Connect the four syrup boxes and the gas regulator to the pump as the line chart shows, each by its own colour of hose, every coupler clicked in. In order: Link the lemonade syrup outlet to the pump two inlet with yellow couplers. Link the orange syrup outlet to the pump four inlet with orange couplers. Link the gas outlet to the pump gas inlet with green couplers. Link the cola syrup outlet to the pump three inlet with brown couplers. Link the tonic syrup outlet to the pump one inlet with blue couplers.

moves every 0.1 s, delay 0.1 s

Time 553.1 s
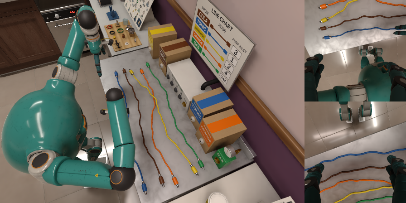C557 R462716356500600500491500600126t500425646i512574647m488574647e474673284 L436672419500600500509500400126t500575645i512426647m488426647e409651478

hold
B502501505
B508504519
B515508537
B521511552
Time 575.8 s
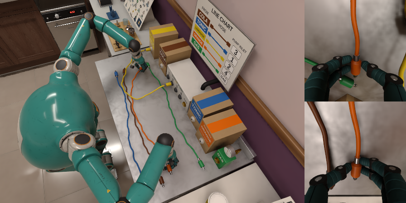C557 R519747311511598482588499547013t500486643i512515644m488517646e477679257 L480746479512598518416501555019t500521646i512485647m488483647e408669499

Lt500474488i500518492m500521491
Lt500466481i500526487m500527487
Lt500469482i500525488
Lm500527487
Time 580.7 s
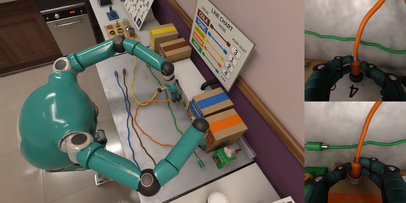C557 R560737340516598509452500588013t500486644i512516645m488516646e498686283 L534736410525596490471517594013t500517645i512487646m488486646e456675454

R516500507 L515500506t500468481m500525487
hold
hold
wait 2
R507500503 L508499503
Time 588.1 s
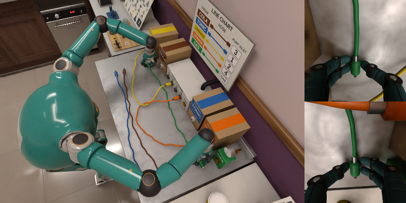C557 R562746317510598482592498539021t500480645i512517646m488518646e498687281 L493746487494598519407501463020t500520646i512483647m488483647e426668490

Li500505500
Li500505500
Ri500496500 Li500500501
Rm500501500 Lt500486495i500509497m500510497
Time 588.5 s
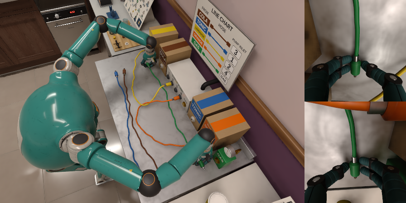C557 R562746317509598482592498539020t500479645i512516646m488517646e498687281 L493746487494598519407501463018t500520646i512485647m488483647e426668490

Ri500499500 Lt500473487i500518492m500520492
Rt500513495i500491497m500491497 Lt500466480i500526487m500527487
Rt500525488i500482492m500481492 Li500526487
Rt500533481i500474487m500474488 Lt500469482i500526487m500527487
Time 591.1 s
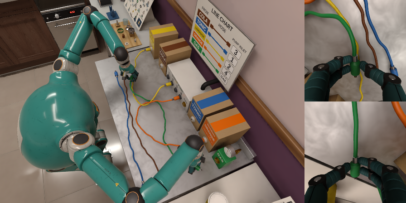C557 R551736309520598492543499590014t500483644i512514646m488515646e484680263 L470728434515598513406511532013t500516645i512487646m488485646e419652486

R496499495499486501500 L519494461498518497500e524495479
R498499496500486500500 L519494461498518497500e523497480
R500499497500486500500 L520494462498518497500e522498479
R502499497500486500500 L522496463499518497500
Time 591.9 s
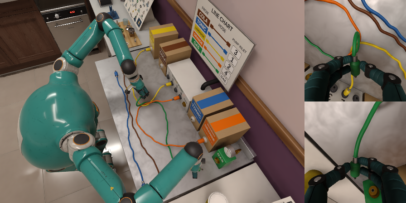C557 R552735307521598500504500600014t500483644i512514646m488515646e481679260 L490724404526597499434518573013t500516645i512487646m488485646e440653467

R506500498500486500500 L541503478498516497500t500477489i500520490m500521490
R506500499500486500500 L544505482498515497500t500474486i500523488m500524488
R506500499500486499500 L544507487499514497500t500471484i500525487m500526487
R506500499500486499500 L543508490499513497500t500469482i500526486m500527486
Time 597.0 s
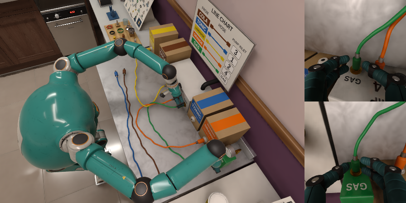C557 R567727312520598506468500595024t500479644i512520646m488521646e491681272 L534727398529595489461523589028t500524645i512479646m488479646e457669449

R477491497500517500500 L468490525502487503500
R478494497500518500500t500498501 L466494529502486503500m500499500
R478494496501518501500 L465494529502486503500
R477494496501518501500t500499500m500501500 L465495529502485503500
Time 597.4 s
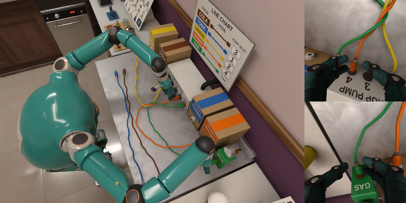C557 R557723310521598501494500600029t500477645i512523646m488522646e485678266 L520723410528596496443519580029t500524646i512478646m488477647e448661462

R477495496500518500500 L465495529501485503500e477484524
R477495497500518500500 L466495529501486503500
R478496497500518501500 L466496529502486504500
R478497496500518501500 L466498529502486504500
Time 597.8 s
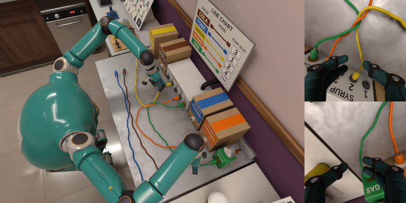C557 R547721309521598495522500598029t500476645i512523646m488523646e480676261 L504721423524597504426516566029t500524646i512478646m488477647e438655473

R477498496500518501500 L466499529502486503500
R476500496500517500500 L465500529502486503500e474493520
R476501497500517500500 L465501529502486503500e473494519
R477502497501518501500 L466501528501487503500e473498519
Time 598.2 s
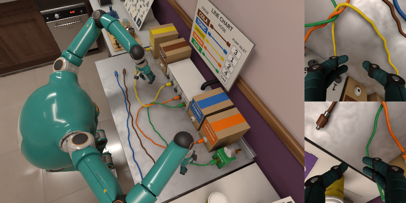C557 R537721307519598490547500588029t500476645i512523646m488523646e476674257 L489721436519598510413511549029t500524646i512478646m488477647e426653482

R477503496501518501500 L467503529501487503500e473501519
R477504496500518500500 L466504529502487503500e472501518
R476506496500518500500 L466504528502487503500e472503517
R476507496500518501500 L466505529502487503500e470505517
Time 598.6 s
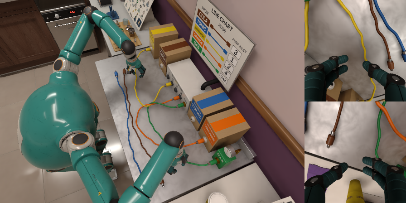C557 R526723305516598486569499572029t500476645i512523646m488523646e471673254 L473722448512598515405507530029t500524646i512478646m488477647e413654490

R476507496500518501500 L467506529501487503500e469506516
R476507496500518500500 L466506528501487503500
R476508496500517500500 L466507528502487503500
R478510496500517501500 L469510526502487503500
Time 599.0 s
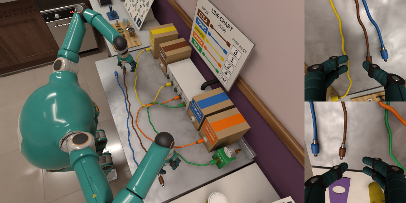C557 R514727303511598482588500548029t500476645i512523646m488523646e466672252 L456726462504598519400503509029t500524646i512478646m488477647e398657497

R481512497500516501500 L475513522502488503500
R489516498500513500500 L486516513501491502500
R496519499500509500500 L495517504501494502500
R500512500 L499511500501497501500
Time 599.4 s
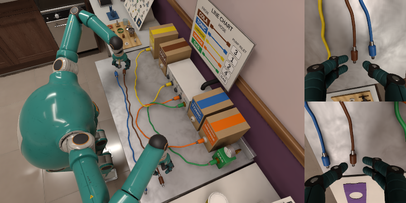C557 R510733302507598480594500533029t500476645i512523646m488523646e465672251 L451732467499598521400500497029t500524646i512478646m488477647e393661500

R501504500
L500500500
hold
R500501499 L501501500
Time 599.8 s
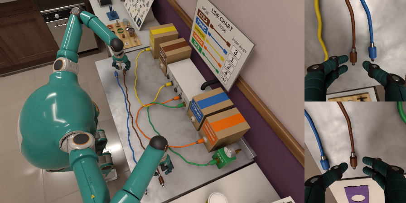C557 R510734302507598480595500532029t500476645i512523646m488523646e465672251 L450733467499598521400500496029t500524646i512478646m488477647e394662500

R499509495 L502510502500499500500
R499517492 L503519504500497500500
R499521492 L503523505
R500522492 L502523505499499499500e504505500
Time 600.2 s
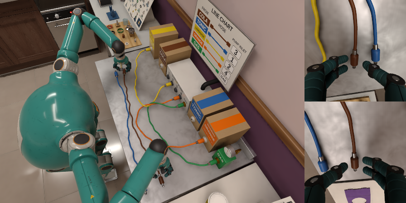C557 R510740299507598480595500532029t500476645i512523646m488523646e463672250 L451740468498598521400500494029t500524646i512478646m488477647e396664501

R500520494 L501521504
R501516497 L500516503500500500500
R501510499 L500509502
L499504501
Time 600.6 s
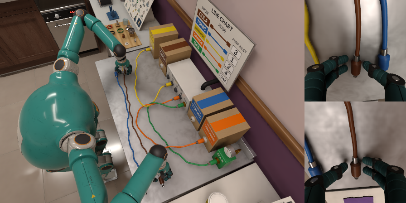C557 R510746297507598480595499533029t500476645i512521645m488523646e463672250 L452746470499598520400500493029t500524646i512479646m488477647e397665501

Li500498501
R499502499500500501500t500503500i500499501m500497500 Lt500495500i500502502m500504500
Rt500504500i500498501m500496500 Lt500494500i500502501m500505500
Lm500505500
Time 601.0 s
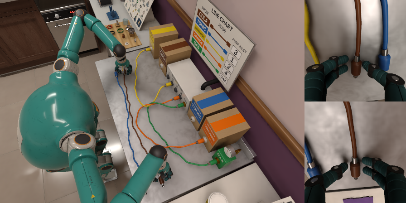C557 R510746297507598481595499533026t500478645i512521645m488521646e463672249 L452746470500598520400501493024t500521646i512479646m488479647e396665501

Rt500504500i500498501m500496500 Lt500494500i500503501m500505500
Rt500504500i500497501m500496500 Lt500494500m500505500
Rt500504500m500496500 Lt500499500i500503501m500501500
Rt500499500i500502501m500501500 Lt500501499i500504500
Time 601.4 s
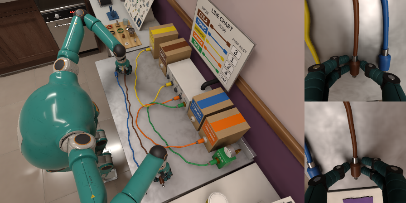C557 R510746297508598481595499533020t500482645i512520646m488518647e463672249 L452746470500598520400501493019t500517646i512480646m488481648e396665501

Rt500512496i500492498m500491497
Rt500524488i500482494m500481492
Rt500532481i500474489m500473487 Li500503501
Rt500528483i500479491m500472487 Li500503501
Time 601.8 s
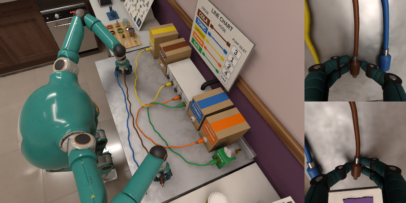C557 R510747297507598481595499533013t500487644i512516645m488518646e463672249 L452746470500598520400501493020t500519645i512481646m488482647e396665501

Rt500528483i500478491m500470486
Li500504501
hold
Rt500528484
Li500505500
hold
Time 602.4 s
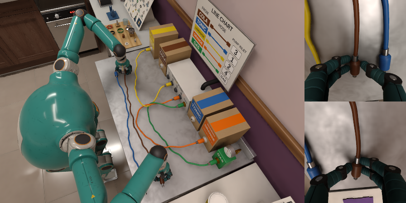C557 R510747297507598481595499533013t500487643i512516645m488518646e463672249 L452746470500598520400501493019t500519645i512483646m488482647e396665501

hold
Li500504500
Lt500494498i500504499m500506498
Lt500481492i500514495m500516494
Lt500470484i500523490m500525489
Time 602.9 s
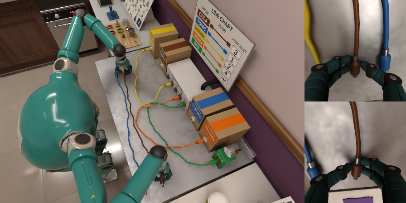C557 R510747297507598481595499533013t500487643i512516645m488518646e463672249 L452746470500598520400501493015t500517645i512485646m488483647e396665501

Lt500468481i500525488m500527487
Lm500527487
Li500525489
Lt500471483m500528487
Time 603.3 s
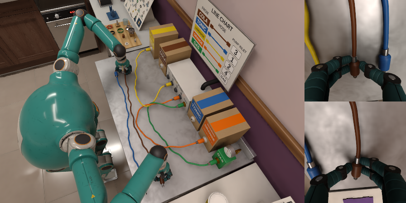C557 R510747297507598481595499533013t500487643i512516645m488518646e463672249 L452746470499598520400501493013t500515644i512486645m488483646e396665501

hold
R499500500t500527485m500470485 L499501500
R499492503500498500500 L499495498500501501500
R499481507500495500500 L500487496500502500500
R499472516500491500500t500523489i500482493m500474488 L502476495500505500500t500473485i500523489m500526488
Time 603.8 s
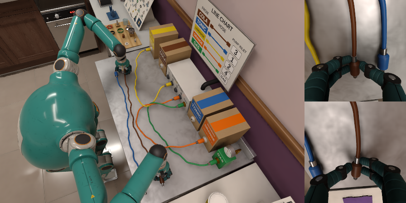C557 R510743299508598481593499536013t500487643i512516645m488517646e463672249 L452744469500598520400501495013t500515644i512486646m488484646e396664501

R499469526501488500500t500518492i500486495m500477490 L505470495500508500500t500478489i500519492m500522490
R500473535501485500500 L510472497500511500500t500480490i500518492m500520491
R501477542501483500500t500519491 L514475499500514500500
R501479545501482500500e532503522 L516477500500515500500
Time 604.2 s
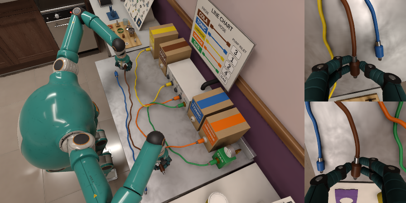C557 R510731313512598485583498555013t500486644i512515645m488517646e471673254 L456731468503598520401501511013t500515644i512486646m488484646e395661500

R501479546501482499500e531499525 L517478500500515500500
R501479546501482499500 L517479501500515499500
R501481545501482500500 L516480501500515499500e502493496
R502482545502482500500 L516481501500515499500e502492496
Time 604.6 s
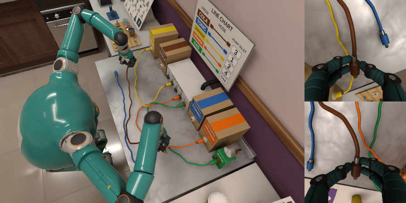C557 R510721336517598491562497578013t500486644i512515645m488517646e485673267 L464721468509598519407502536013t500515644i512486646m488484646e397658498

R501485545502482500500 L516484500500514499500
R501487545501483499500 L517488501500514499500
R502491545501483499500 L517492501500515500500
R502494545502482499500 L516494501500515500500
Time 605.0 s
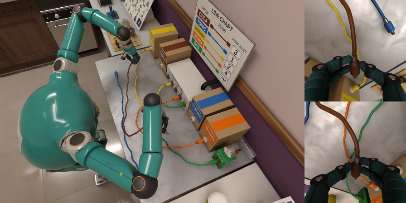C557 R511716353519598496542495590013t500486644i512515645m488517646e495673282 L471716468513598517415502553013t500515644i512486646m488484646e399657497

R502497544502482499500e515500534 L516497500499514499500
R501500545502482499500e513500534 L516500500499514499500
R501504545502482499500 L516504501500515499500
R502508544501482499500 L517507501500515499500
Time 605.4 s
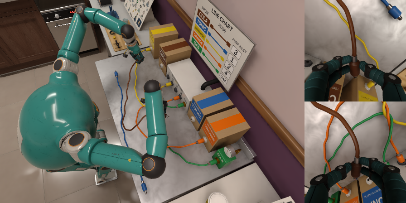C557 R511716376520598505512492599013t500486644i512515645m488517646e501674298 L479716469518598513431503573013t500515644i512486646m488484646e402658496

R502510545501482500500 L517509501500515499500
R502512545502482500500 L516512501500515499500
R502513545502483499500t500521490i500485494m500476489 L516513501500514499500e508503499
R501513545502483499500t500524487i500483492m500474487 L516514501500514499500
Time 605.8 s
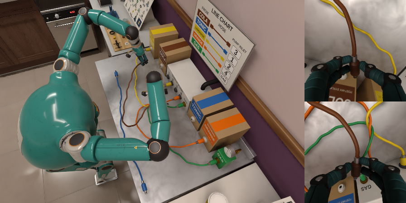C557 R512721394518598511489491599013t500486644i512515645m488517646e505678314 L485721469520597509447503585013t500515644i512486646m488484646e407660496

R502514544502482499500t500527485i500480491m500471486 L517514501499514499500
R504516543502482499500t500529484i500479491m500470485e500508532 L518517502499514499500
R506518540502484499500 L519520503500512499500
R510520530501487499500 L518521505500509499500
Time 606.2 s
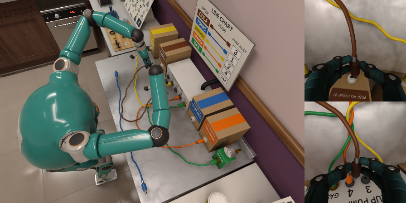C557 R513727413515597517463489592013t500486644i512515645m488517646e505682328 L493728470523597504465504594013t500515644i512486646m488484646e412663496

R514523519501490499500 L516520505500506500500
R515521511501494499500t500526486i500481492m500472486 L513517504500503500500
R512518506501496500500t500527485i500481491 L510513503500502499500
R507510502t500522489i500485493m500475488 L505507502
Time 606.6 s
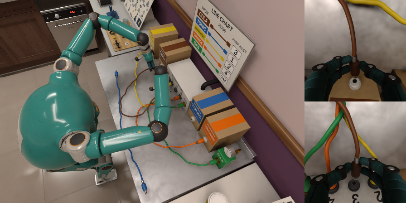C557 R519737419513597519453489588013t500486644i512515645m488517646e505688333 L499736472523597503472504596013t500515644i512486646m488484646e416667495

Rt500519491i500487495m500478490
R500500500 L499500500
hold
hold
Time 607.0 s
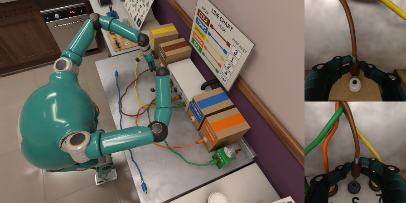C557 R520738419513597520453489587013t500485644i512515645m488517646e505689333 L499737472524597503472504596013t500515644i512486646m488484646e417667495

L500500500
R503499500 L503499500500500501500
R509497502500499501500 L508498501499500503500
R512497503 L511498502499501504500
R510499503 L510499503499501502500t500480491m500521491e509498494
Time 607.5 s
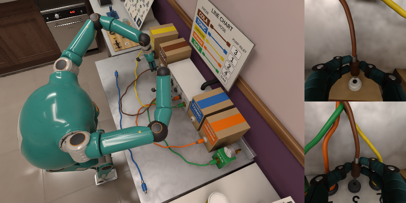C557 R522737419512597520452488587013t500485644i512515645m488517646e505689334 L502736473521598502472504596013t500515644i512486646m488484646e420668494

R508500503 L508499503
R507499503 L508499503
R509499504 L510500503
R512500505 L513500504
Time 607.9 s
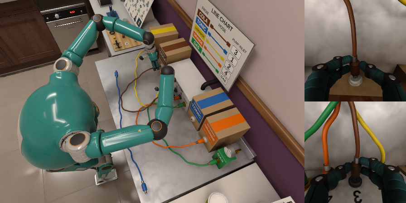C557 R526737421512597520452488587013t500485644i512515645m488517646e504689336 L506736474519598501472504596013t500516644i512486646m488484646e423668492

R514500505t500521490i500485494m500476489 L515499506t500478489i500519491m500521490
R515500506t500524487i500483492m500474487 L516500506t500475487i500522490m500524489
R516500506t500527485i500480491m500472485 L516500506t500472485i500524488m500526487
Rt500529484i500479490m500471484 Lt500469482
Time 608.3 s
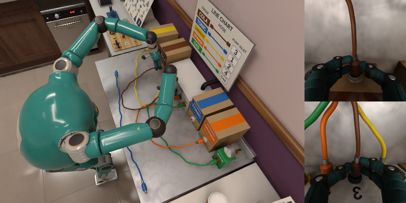C557 R528737422511598519451488587013t500485644i512515645m488516646e503689340 L508736475518598501472504596013t500516644i512486646m488484646e427669490

Rt500530482m500474488 Lm500526487
hold
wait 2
R508500503 L508499503
R504500501 L505499501
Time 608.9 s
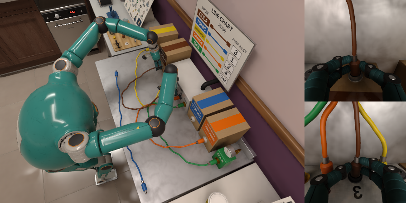C557 R528737422512597519452488587013t500486644i512515645m488517646e503689339 L508736475518598501472504596013t500515644i512486646m488484646e426669490

R500500500 L502499500
R497500499 L499500499
R496500499 L499500499
L499499499
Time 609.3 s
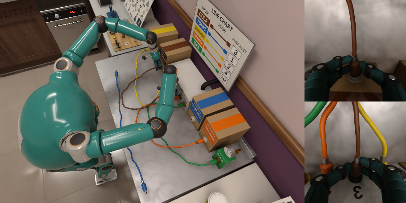C557 R528737422513597520452488587013t500486644i512515645m488517646e504689337 L508736475520598501472504596013t500515644i512486645m488484646e425669491

Lt500472485i500522490m500524489
Lt500477488i500518492m500520491
Lt500475487i500519492m500521491
Lt500472485i500522490m500524489
Rt500523488i500484493m500479491 Lt500477489i500518493m500519492
R498500500t500508497i500494498m500493498 L500500499t500492497i500506498m500507498
R500500500t500499500i500501500m500501500 L502500500t500501500i500499500m500499500
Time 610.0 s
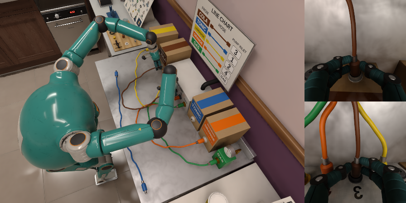C557 R528737422513597520452488587013t500486644i512515645m488517646e504689337 L508736475520598501472504596014t500516644i512486646m488484646e425669491

Rt500498500i500502500m500502500 Lt500502500i500498500m500498500
R499498500t500497500i500503500m500503500 L501498500t500503500i500497500m500497500
R496489499499502500500t500496500i500504500m500504500e499490500 L498491499500498500500t500504500i500496500m500496500
R492479495499505500500i500503500m500503500e499483496 L494482498500496500500
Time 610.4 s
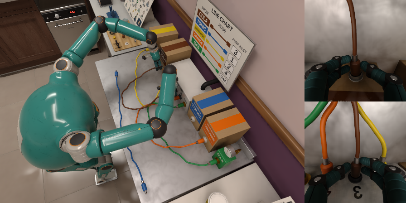C557 R528735422513597519453489588020t500482644i512519645m488520647e504687338 L508735475520598501471504596021t500520645i512483646m488481647e425668491

R487475483499511501500t500497500 L486476496501492500500i500496500m500496500
R485477470499515501500t500497501i500502501 L480476494501488500500t500502500i500497500
R485484460498517501500t500497501i500502501m500501500 L476483495501486501500t500502501i500497501
R485491454498519501500t500497501i500502501 L475490495500484501500e484488503
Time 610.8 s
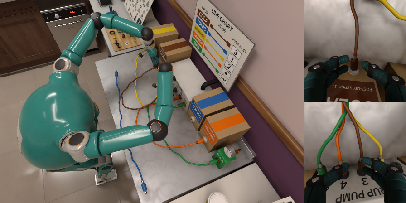C557 R521725407516598514475490596027t500478645i512522646m488522647e505681328 L499725473519598506453503588028t500523645i512478647m488477647e418663492

R486495452498519501500 L474494495500483501500i500498500
R486495451498519501500i500501500 L474494496501483501500t500501500
R486494452498519502500t500499500 L474494496501484501500
R486494452498519502500e495491463 L474495495500484501500
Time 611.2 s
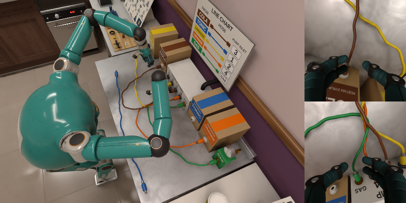C557 R516723389518598508500492600029t500477646i512522646m488523647e505679310 L489723471517598511435503576029t500524645i512477646m488477647e411659494

R487495452498519501500e491489462 L474496496500483501500
R486496451498519501500 L475496496501483501500
R486498451497519502500 L474497495501484501500e487495502
R486498451498519502500 L474497495500484501500
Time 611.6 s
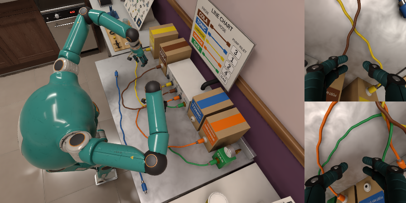C557 R510721367518598500529494596030t500476646i512523646m488523647e500675293 L478721468513598515418502557030t500524645i512477646m488477647e405657495

R486500451498519501500 L474500495500483501500
R486501450498519501500 L474501495501483501500
R486502450498518501500 L474501495501484501500
R486503449498519502500 L473502495500484501500
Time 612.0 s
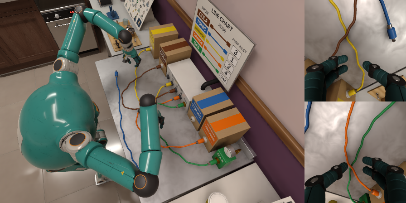C557 R503722342516598492558497582030t500476646i512523646m488523647e491674275 L465721466508598518405501532030t500524645i512477646m488477647e399657497

R486504449498519502500 L472504495500483501500
R485506449497519501500 L473505496501483501500
R485507449497518501500 L473506496501484501500
R486507449498518501500 L472506495500484501500e487500502
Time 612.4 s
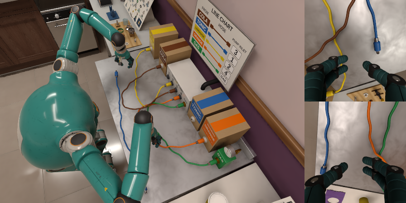C557 R496724319511598485579500562030t500476646i512523646m488523647e474672257 L452724464502598520400501508030t500524645i512477646m488477647e394658498

R486506449498519501500 L472506495500483501500
R486507449498519501500 L473507495501483501500
R487509452498518501500 L476510496501484501500
R489512458498517501500e456496485 L480512497501486500500
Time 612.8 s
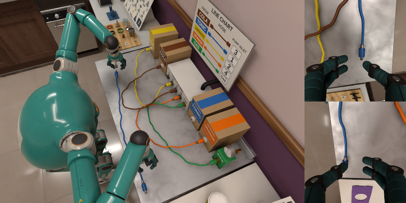C557 R491727300506598481591502541030t500476646i512523646m488523647e451668245 L442726462497598521401500485030t500524645i512477646m488477647e389659499

R493516474499514500500e476500493 L488516498500489500500
R497519490499509500500 L496518499500493501500
R500513498499505500500 L500512500500496501500
hold
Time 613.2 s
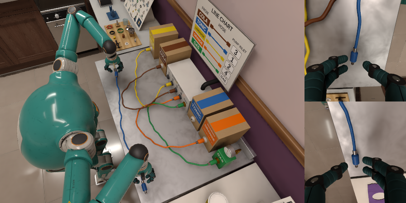C557 R489734293503598479597503526030t500476646i512523646m488523647e445668244 L439733461494598520404499473030t500524645i512477646m488477647e390660500

R500500500500500500500
hold
R500501500 L500501500500501500500
R500508498500497500500 L500508502500504500500
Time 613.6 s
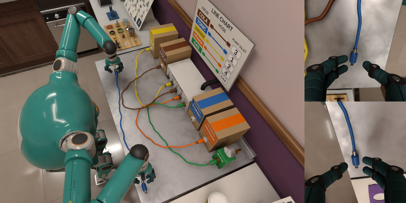C557 R489734293503598479596503527030t500476646i512523646m488523647e445668244 L439733461494598520403500475030t500524645i512477646m488477647e390660500

R500516495500494501500 L500515504500508499500
R500521494500494501500 L499521506500508499500
R500522494499496500500 L500525506500507500500
R501520495 L500523505500504500500
